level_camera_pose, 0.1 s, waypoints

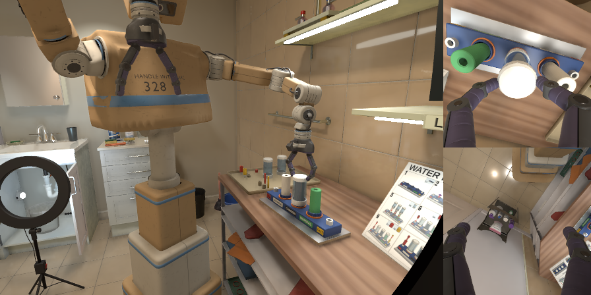R -164 -15 576, 0 100 0, 70 0 71, 126, tips 0 -74 146, 0 74 147. L 298 313 876, 0 100 1, -64 0 77, 48, tips 0 33 146, 0 -31 146. Base. Camera 1286, 0 22 98, 100 2 0
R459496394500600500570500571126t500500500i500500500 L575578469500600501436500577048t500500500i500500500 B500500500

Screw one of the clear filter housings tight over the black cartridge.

L574578469500600500479500598033t500466487i500549476 B500501500
